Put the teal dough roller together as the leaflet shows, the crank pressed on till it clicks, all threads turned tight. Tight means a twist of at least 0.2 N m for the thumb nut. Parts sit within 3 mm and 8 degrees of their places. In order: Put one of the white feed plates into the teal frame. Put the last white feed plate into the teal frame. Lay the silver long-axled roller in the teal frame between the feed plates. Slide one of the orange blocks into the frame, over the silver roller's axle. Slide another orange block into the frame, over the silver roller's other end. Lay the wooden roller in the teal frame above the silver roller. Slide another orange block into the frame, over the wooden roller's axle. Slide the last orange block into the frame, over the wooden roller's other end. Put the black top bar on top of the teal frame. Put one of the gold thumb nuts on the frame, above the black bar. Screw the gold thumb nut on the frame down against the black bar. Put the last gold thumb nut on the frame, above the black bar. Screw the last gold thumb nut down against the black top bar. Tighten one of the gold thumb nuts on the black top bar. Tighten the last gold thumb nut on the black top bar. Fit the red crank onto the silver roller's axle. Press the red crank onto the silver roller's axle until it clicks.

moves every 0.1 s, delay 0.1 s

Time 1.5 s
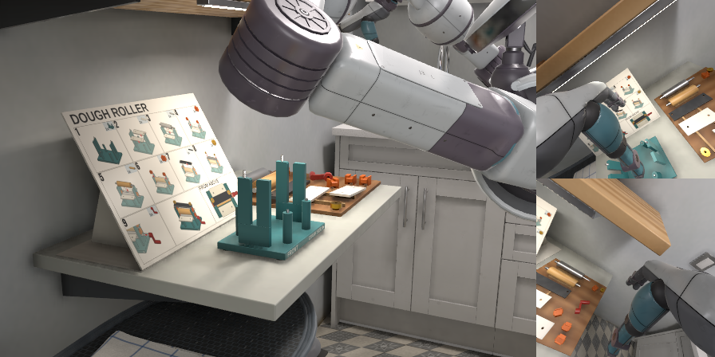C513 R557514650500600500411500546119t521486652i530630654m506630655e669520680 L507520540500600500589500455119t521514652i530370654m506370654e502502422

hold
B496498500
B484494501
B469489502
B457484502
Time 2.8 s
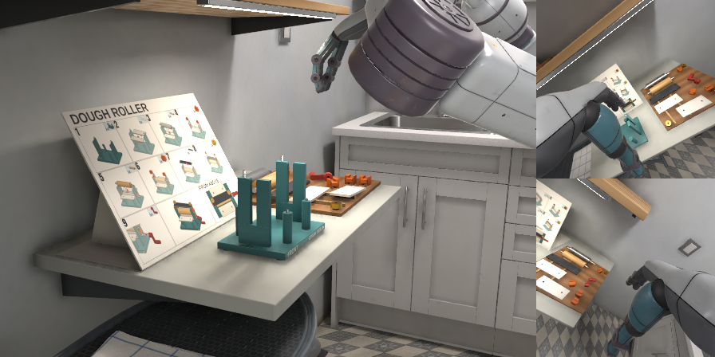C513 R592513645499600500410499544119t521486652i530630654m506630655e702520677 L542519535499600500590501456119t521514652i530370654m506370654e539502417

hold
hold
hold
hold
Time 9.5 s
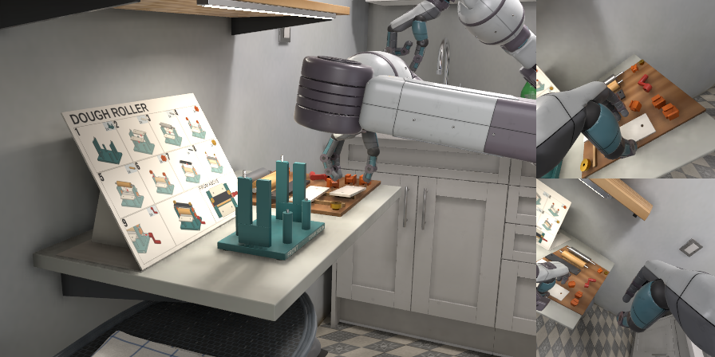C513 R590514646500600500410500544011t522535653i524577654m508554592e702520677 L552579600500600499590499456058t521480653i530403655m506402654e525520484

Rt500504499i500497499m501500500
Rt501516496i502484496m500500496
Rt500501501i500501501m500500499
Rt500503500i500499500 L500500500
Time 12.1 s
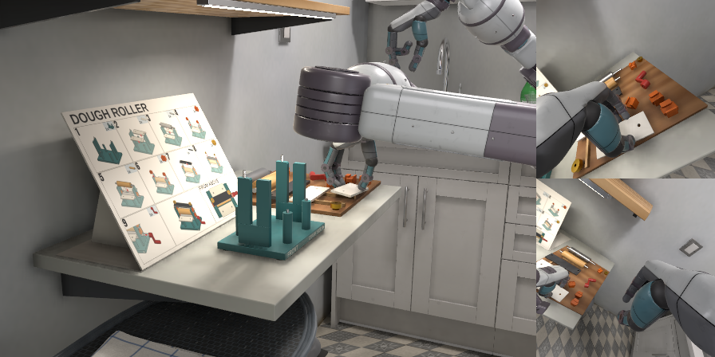C513 R590514646500600500410500544009t521537653i523579655m509555593e702520677 L551585600500600500590500456036t521470652i530414654m506412653e525523484

L499487500t502486497i499510498m500505500
L500486500t502490498i500507499m500502500
L500491499t502493499i500504500m500501500
L500497500t502496500i500502500m500500501
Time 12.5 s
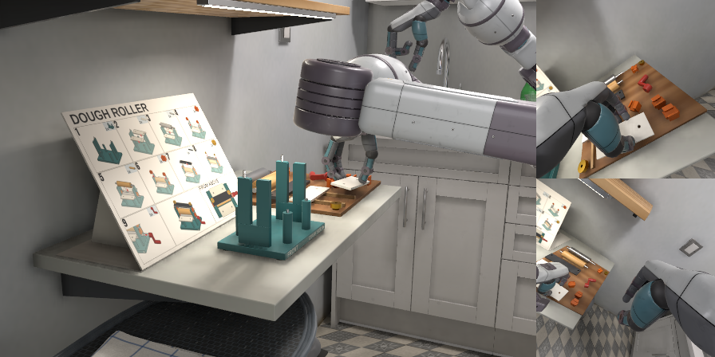C513 R590514646500600500410500544009t521537653i523579655m509555593e701520677 L551579601499600500590501456036t521471653i530415654m506413654e525521484

L500500500t501498500i500501500
Lt501499500m500499500
Lt501500500i499500500
L500502500499499498500t500502500i500496500m500499500
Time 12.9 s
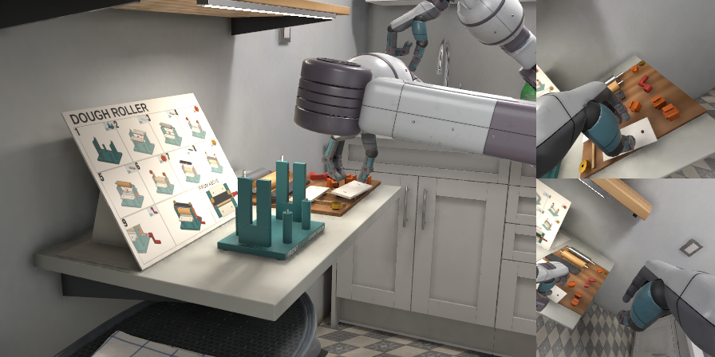C513 R590514646500600500410500544009t521537653i523579655m509555593e701520677 L551579600499600500590501456036t522470653i530416654m506412654e525520484

L500505500498498497500
L500506500497498497500
hold
hold
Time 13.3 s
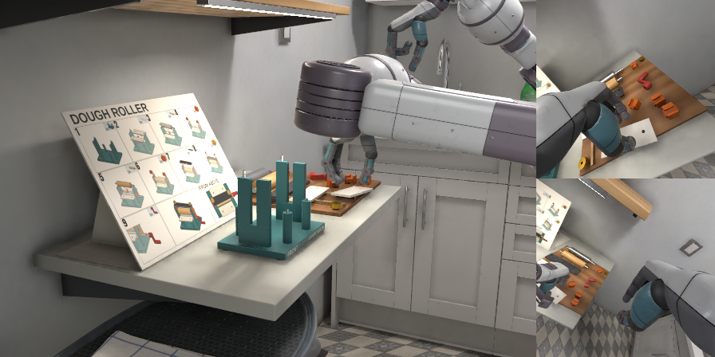C513 R590514646500600500410500544009t521537653i523579655m509555593e701520677 L551581600503600497591496458040t522472653i530412654m506411655e525521485

L501500487503508504500t499501500i500499500m500499500
L501501477506515508500t499505500i500496500m500496500
L500503480505511506500t500508500i500492500m500492500
L500504492t500509500i500492500m500491500
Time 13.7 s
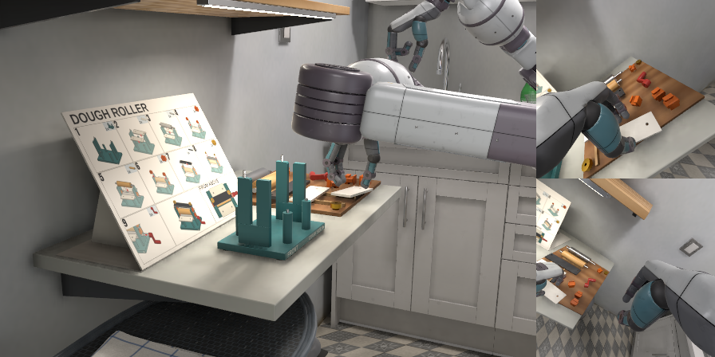C513 R590514646500600500410500544009t521537653i523579655m509555593e701520677 L551581595496600502584505446045t521475653i530409654m506409655e524522477

L501507501m500494500
L501509503
L500509501i500499500
L499507499e500500500
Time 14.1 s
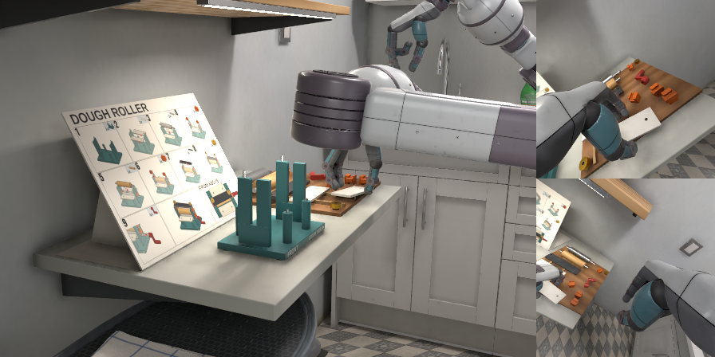C513 R590514646500600500410500544009t521537653i523579655m509555593e701520677 L552585594496600503584505445059t521482653i530402654m506402655e523525474

L500506499
L500505500500501500500
hold
hold
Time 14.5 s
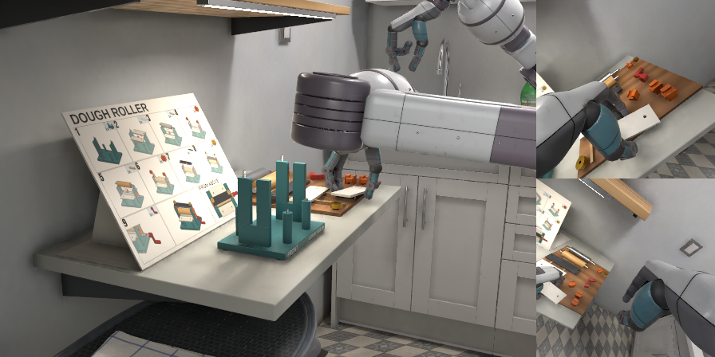C513 R590514646500600500410500544009t521537653i523579655m509555593e701520677 L551587594496600503583505445060t521482653i530402654m506402655e523525474

hold
L499500500t500498500i500501500m500502500
L498500501t500495500i500505500m500505500
Lm500505500
Lt500496500i500505500m500505500
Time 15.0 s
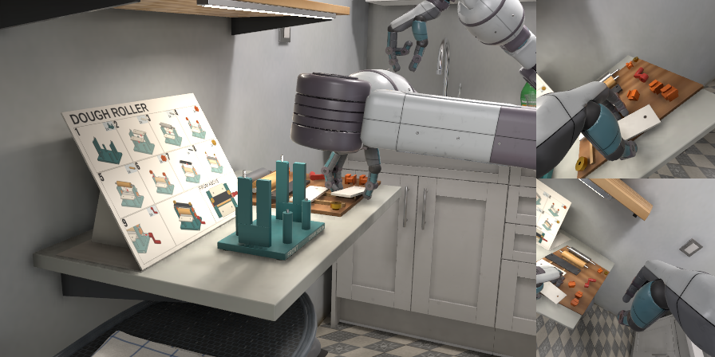C513 R590514646500600500410500544009t521537653i523579655m509555593e701520677 L551587594496600503583505445057t521481653i530403654m506404655e523525474

Lt500497500i500505500m500505500
Lt500501500m500505500
Lt500493499m500502499
Lt501483497i500508498m500503498
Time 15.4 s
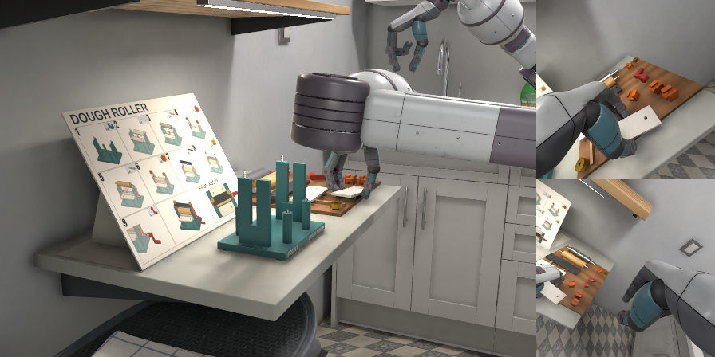C513 R590514646500600500410500544009t521537653i523579655m509555593e701520677 L551587594496600503583505445050t521479653i530409655m506409655e523525474

Lt502475495i500512497m500505498
L500499500t502477496i499513497m500507498
L500497500t502477496i499515497m500509498
L500493500
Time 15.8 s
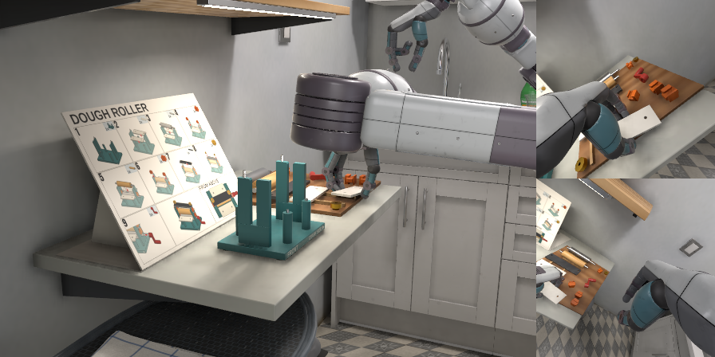C513 R590514646500600500410500544009t521537653i523579655m509555593e701520677 L551587594496600503583505445047t521476653i530409654m506408654e523525474

L500489500
L500486500
L500485500
L500489500
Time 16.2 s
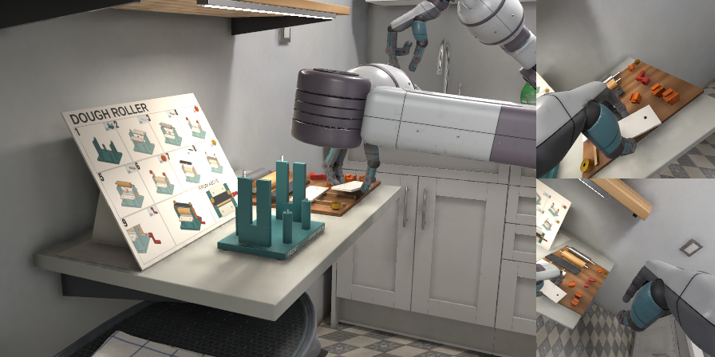C513 R590514646500600500410500544009t521537653i523579655m509555593e701520677 L551583594496600503583505445046t522476653i529409654m506409654e523524474

hold
hold
hold
hold
L495491495
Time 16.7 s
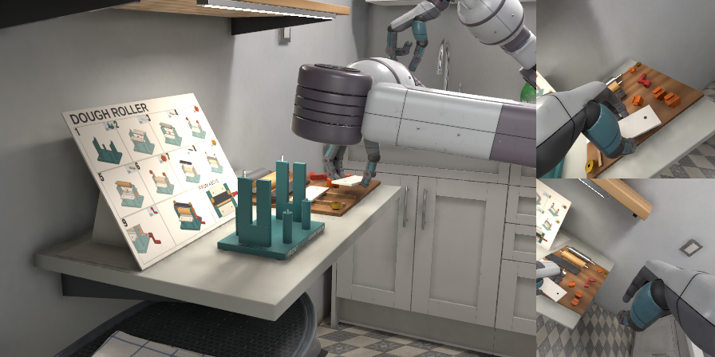C513 R590514646500600500410500544009t521537653i523579655m509555593e701520677 L551580594496600503583505445046t522476653i529409654m506409654e523522474

L487481489500499500500e500489482
L478471480501498499500e501484469
L472466474
L466463468501499499500
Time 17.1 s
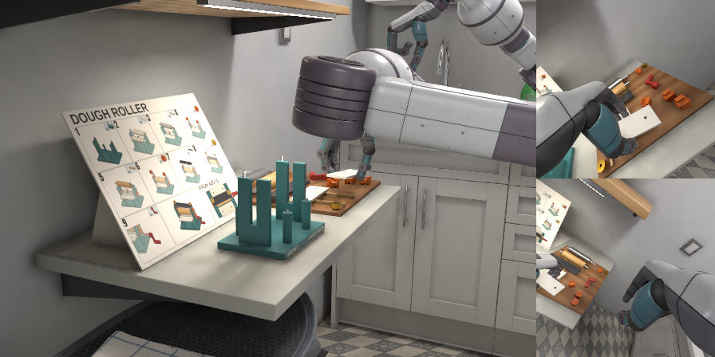C513 R590514646500600500410500544009t521537653i523579655m509555593e701520677 L546573590496600503584505446046t522476653i529409654m506409654e524519466

L462466464501498499500e505492450
L460467461501498499500e507494448
L460471459501498499500e509497448
L460475458502498499500e511500450
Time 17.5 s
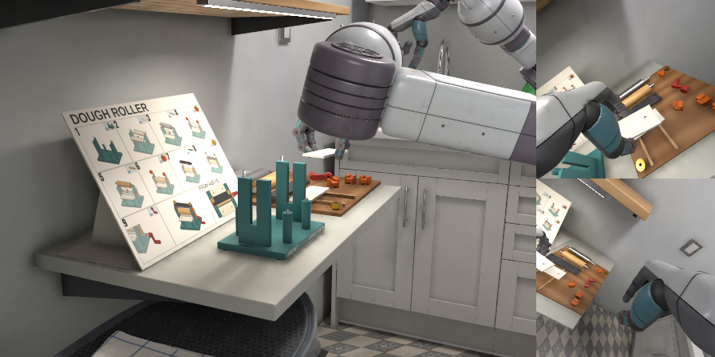C513 R590514646500600500410500544009t521537653i523579655m509555593e702520677 L530558574497600505585505448046t522476653i529409654m506409654e526515445

L459478456e512504453
L458480455501498500500e513506456
L457485455501498499500t501477495e514507458
L456490455501498499500e515507460
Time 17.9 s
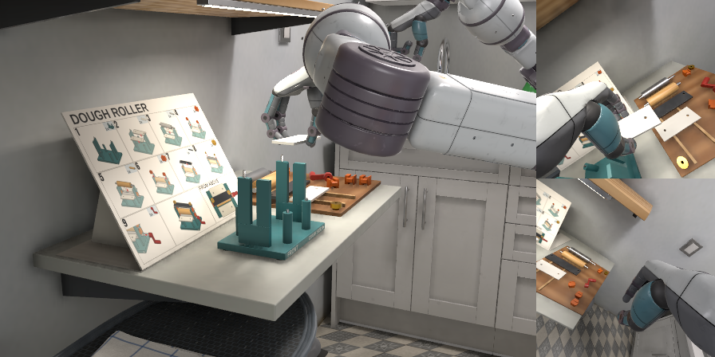C513 R590514646500600500410500544009t521537653i523579655m509555593e701520677 L512548556498600507587505450046t522476653i529409654m506409654e531516424

L456495455501498500500e515509463
L457509458501498500500e514514466
L460523463501498499500
L472538472501498499500
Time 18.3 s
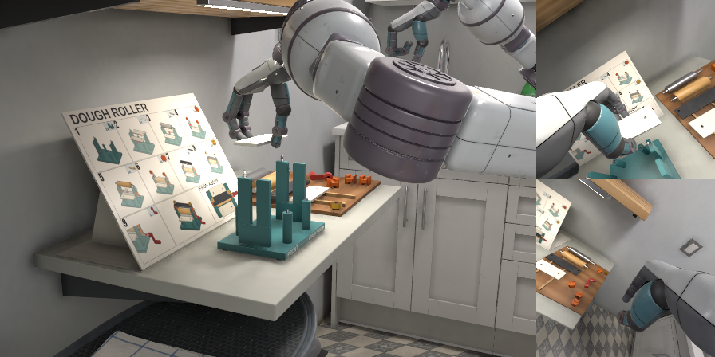C513 R590514646500600500410500544009t521537653i523579655m509555593e701520677 L493546536499600509588505453046t521476653i529409654m506409654e538521408

L486545480
L499538488501499501500
L508527493e507508488
L509517495
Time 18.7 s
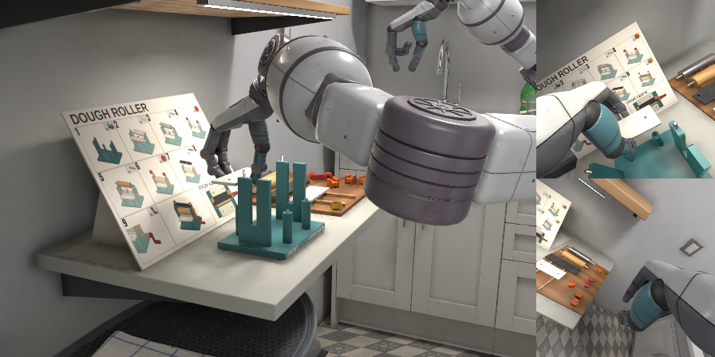C513 R590514646500600500410500544009t521537653i523579655m509555593e701520677 L485563527500599510589505454046t521476653i529409654m506409654e542530399

L506510497
L503505499
L501502500500500499500
hold
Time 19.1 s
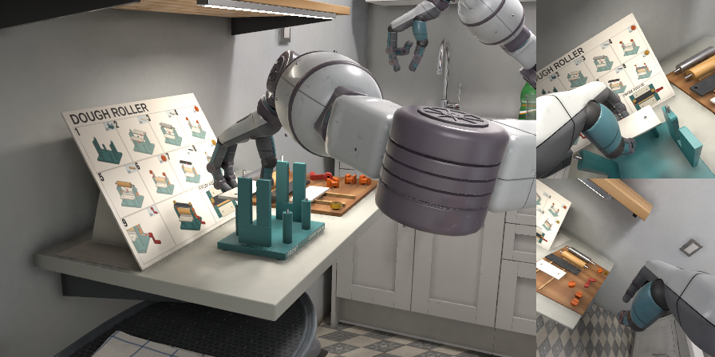C513 R590514646500600500410500544009t521537653i523579655m509555593e701520677 L488568525499599510589505455046t521476653i529409654m506409654e543531396

hold
L504501499
L507503498
L505504498
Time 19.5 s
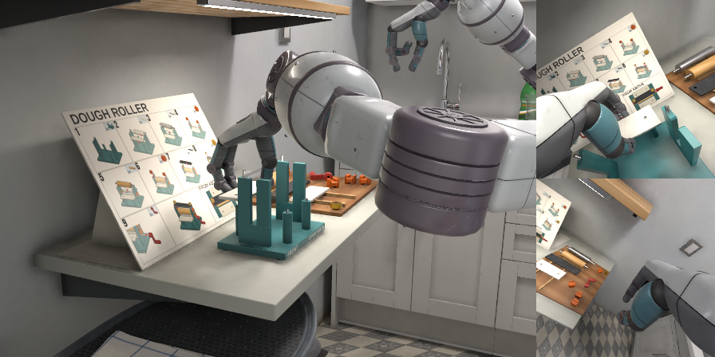C513 R590514646500600500410500544009t521537653i523579655m509555593e701520677 L489569525500599510589505455046t521476653i529409654m506409654e543531396

L501504499
L500505500
L500505500
L500504500
